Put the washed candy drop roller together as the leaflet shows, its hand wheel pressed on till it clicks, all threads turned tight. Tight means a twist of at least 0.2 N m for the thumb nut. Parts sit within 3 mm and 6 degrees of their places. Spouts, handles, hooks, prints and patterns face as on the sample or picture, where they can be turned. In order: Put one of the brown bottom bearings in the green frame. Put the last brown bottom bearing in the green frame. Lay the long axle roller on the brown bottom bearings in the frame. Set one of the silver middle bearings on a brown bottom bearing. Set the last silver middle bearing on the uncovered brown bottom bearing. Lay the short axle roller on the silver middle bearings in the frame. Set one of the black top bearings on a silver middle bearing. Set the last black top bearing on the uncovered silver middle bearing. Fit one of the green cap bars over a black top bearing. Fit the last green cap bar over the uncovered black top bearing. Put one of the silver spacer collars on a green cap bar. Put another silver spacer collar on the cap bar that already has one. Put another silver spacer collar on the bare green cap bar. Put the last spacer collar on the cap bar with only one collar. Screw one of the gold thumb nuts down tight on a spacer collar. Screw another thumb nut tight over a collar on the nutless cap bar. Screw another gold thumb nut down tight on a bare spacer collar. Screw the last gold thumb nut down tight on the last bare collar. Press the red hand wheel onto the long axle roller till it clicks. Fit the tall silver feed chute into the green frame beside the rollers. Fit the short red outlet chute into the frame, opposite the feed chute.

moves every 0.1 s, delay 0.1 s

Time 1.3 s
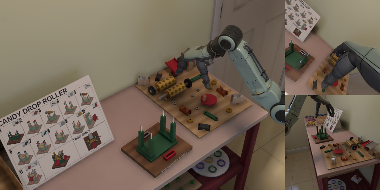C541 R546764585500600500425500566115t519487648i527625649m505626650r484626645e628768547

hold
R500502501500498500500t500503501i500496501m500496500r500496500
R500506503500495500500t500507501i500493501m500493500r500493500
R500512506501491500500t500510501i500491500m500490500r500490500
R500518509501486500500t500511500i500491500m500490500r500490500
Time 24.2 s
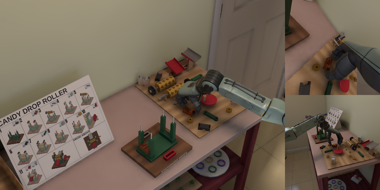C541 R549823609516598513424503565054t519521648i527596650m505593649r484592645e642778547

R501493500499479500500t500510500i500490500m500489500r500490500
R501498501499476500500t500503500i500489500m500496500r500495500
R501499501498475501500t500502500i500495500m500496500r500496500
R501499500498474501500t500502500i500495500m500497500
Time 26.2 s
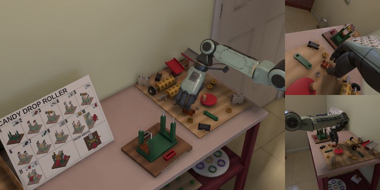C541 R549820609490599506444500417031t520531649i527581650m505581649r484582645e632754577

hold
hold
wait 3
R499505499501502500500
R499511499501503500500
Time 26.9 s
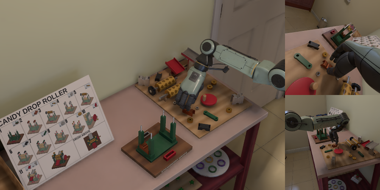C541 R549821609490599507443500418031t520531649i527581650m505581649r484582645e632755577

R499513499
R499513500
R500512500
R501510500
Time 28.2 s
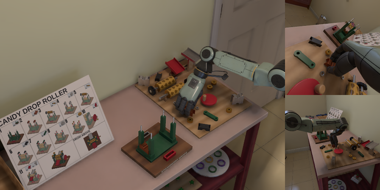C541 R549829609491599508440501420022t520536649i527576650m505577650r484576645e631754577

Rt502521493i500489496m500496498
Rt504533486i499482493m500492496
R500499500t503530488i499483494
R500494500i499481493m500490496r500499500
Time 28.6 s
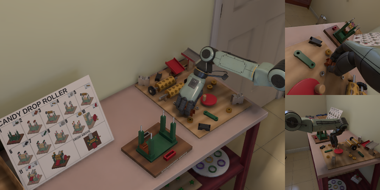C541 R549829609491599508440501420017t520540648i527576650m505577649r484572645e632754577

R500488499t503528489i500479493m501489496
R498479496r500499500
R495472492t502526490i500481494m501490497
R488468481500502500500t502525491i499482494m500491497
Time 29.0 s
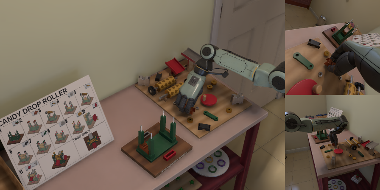C541 R548822608490599508440501420017t520540648i527576650m506577650r484571645e632757575

R482467471500504500500t502523492i499483495
R480465466500504500500t502521493i500484495m500492497
R480464466499503500500t501519493i500485495
R480463468499503500500t501518494i500486495m500493497
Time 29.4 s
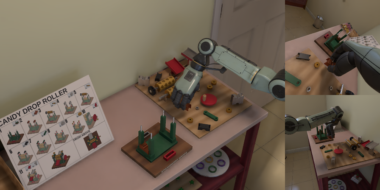C541 R541807595491599509436501423018t520539648i527576650m505577650r484571645e630760567

R480464468499503500500t501517495i499487496
R480464467499503500500t501518494
R480466467500504500500t502520493i499487495
R481475469500504501500
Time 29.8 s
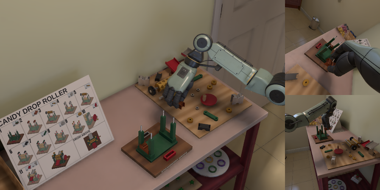C541 R532791581491599508432500426018t519539648i527576650m505576649r484571645e624758560

R482485471499503501500
R485495476499502500500t502524492i500484495m501492497
R488504480500502500500t502526491i500483495m501491497
R493514488t503527490i500482494
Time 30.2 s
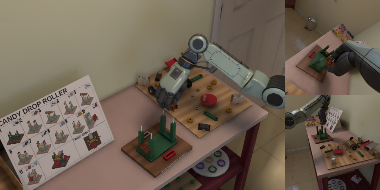C541 R524786568492599508429500429018t520539648i527576650m505577649r484571645e621758555

R498522496t502526490
R500522500t502524491i500483494
R501517501t502523492i499484495
R501509501t502522492m500491496
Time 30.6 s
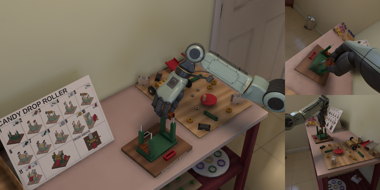C541 R523795566492599509429500430018t520539648i528576650m506577650r484571645e622760553

Rt502521493i499485495m500492497
R500499499t502520493
hold
Rt501519493i500486495
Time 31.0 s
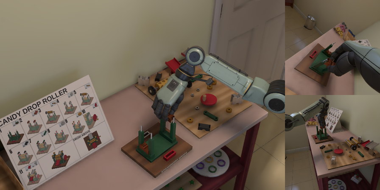C541 R523796566491599509429500430018t520539648i527576650m505577650r484571645e622760553

Rt501519494i500486496
Rt502520493
Rt502523492i500485495
hold
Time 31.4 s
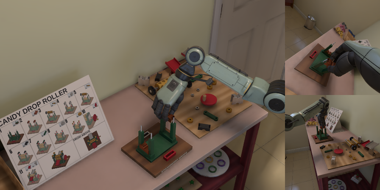C541 R523796566491599509429500430018t520539648i527576650m505576650r484571645e622760553

Rt502522493
hold
R502502500500501502500
R503504500499501504500t502521493i499486496
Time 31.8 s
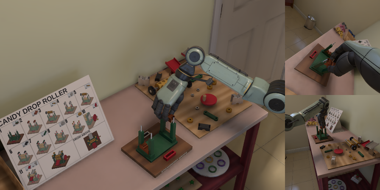C541 R523796566491599509429499430018t519539648i528575650m505576650r484571645e623761553

R502507500
R500509501
R500516500t502520494i499487496
R500521500t502519494m500493497
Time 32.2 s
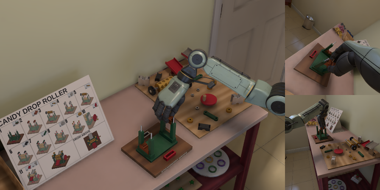C541 R524800566488599508428497431018t520539648i527575650m505576650r484571645e625763553

R500523500t501518494i500488496
R500525500m500494497r501496499
R501525500t501517495
R501524500t502518494
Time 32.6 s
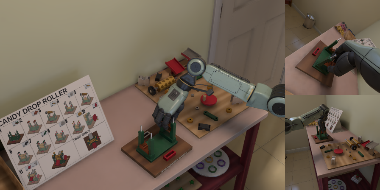C541 R523812566488599508428497430018t519538648i527575650m505576649r484572646e627765552

R500519500t502519494i499488496
R500512500
R501506500t502521493i499487496m501494498
hold
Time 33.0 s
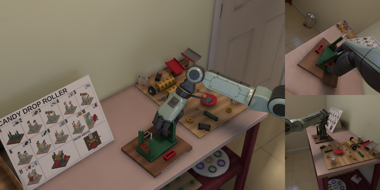C541 R523818566488599508428497430018t520538648i527575650m505576649r484572646e627765552

hold
Rt501516495i500490497m500495498r500497499
Rt500505499i500497499m500498499r500499500
Rt500499500i500501500m500501500r500501500
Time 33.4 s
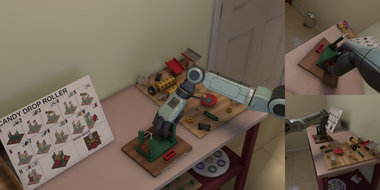C541 R524818566488599508428497430018t520538648i527575650m505576649r484572646e627765552

hold
Ri500501500m500501500r500501500
Rt500499500m500501500r500501500
Rt500497500i500503500m500503500r500503500
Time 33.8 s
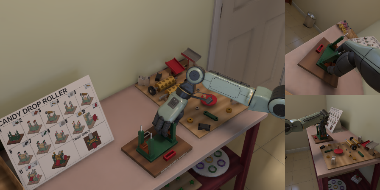C541 R524818566488599508428497431022t520536649i527577650m505578649r484573646e627765552

Rt500496500i500504500m500503500r500504500
hold
Ri500501500r500505500
R500499501r500505500
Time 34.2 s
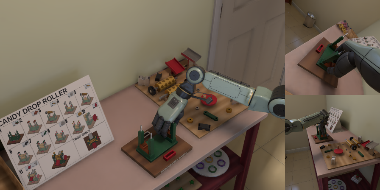C541 R524818566488599508428497431029t519532649i527581650m505581649r484578646e627766552

R500493501
R500484500
R500470500
R500458500
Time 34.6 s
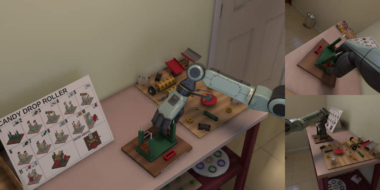C541 R524811566488599508428497431029t519532649i527581650m505581649r484582646e627765552

R500451500
R500451500500501500500
R504458502499507499500
R510469504497513498500
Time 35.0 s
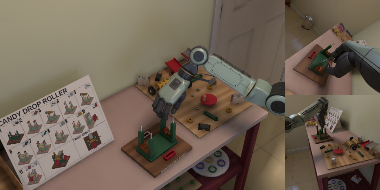C541 R524790567488599508425496434029t519532649i527581650m505581649r484582646e625763553

R514484506496518498500
R516496506496521498500
R517501506496522498500
R517502507496522498500
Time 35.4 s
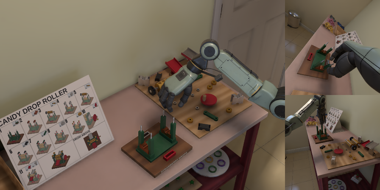C541 R532786569493600505408495460029t519532649i527581650m505581649r484582646e631769551

R517502507496522499500
R517502506496522499500
R517502506496521499500
R517502506496521500500
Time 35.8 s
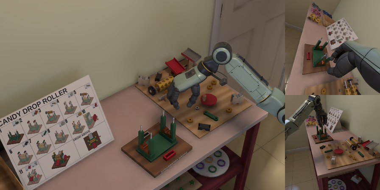C541 R539787572495600500400495494029t519532649i527581650m505581649r484582646e639776548

R517502507497522500500
R518503506497522500500
R518503506496521501500
R518503506496521501500
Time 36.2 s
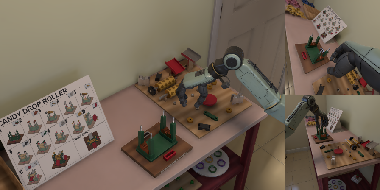C541 R547788575493600496404494528029t519532649i527581650m505581649r484582646e646781544

R517502506497522501500
R517503506497522501500
R518503506497522502500
R518503506497522502500
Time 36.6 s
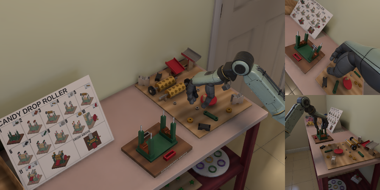C541 R555789578488599494420494559029t519532649i527581650m505581649r484582646e653786540

R518502506497521503500
R517502506498521503500
R518503505498522503500
R518503505498522503500
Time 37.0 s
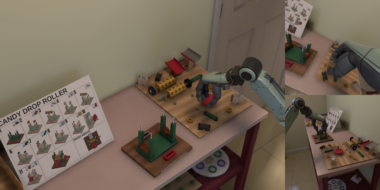C541 R563790580481598495444494583029t519532649i527581650m505581649r484582646e658788536

R518503505498521503500
R517503505499521503500
R517503505499522503500
R518503505499522503500
